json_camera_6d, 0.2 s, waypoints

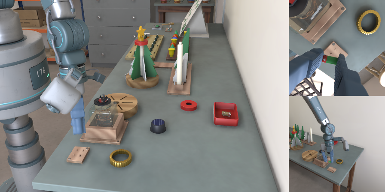R -176 88 764, 2 94 34, 31 31 -90, 28. Base. Camera 500, -3 -89 -45
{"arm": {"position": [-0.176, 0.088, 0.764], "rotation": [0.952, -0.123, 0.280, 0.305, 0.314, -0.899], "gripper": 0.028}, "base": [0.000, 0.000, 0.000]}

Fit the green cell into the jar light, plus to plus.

{"arm": {"position": [-0.168, 0.053, 0.766], "rotation": [0.761, -0.251, 0.598, 0.648, 0.246, -0.721], "gripper": 0.019}, "base": [0.000, 0.000, 0.000]}
